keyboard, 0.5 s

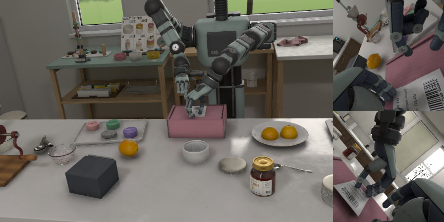R 27 536 1367, -2 84 -54, -6 -54 -84, 13, tips 13 21 104, 13 57 105, 5 37 62, -8 34 55. L 58 562 1285, -6 100 -1, 95 6 31, 21, tips 12 -22 104, 17 -56 106, 4 -55 105, -10 -56 102. Base. Camera 655, -4 39 92, 100 10 0

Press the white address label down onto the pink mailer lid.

R> a28 f26 s23 i4 q4 j1 x1 L> z3 thumb 1 -1 0
